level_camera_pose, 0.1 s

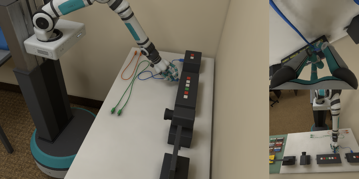R 232 963 1211, 62 76 -16, 75 -64 -16, 49, tips 0 28 100, 9 -1 146, 20 28 147, -20 28 147, -8 -2 146. Base. Camera 1012, 0 66 75, 100 0 0
R558741553562576484575436484049t500500500i500500500m500500500r500500500l500500500 B500500500

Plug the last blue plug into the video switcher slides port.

R559741552i482500489m499500499l518503488
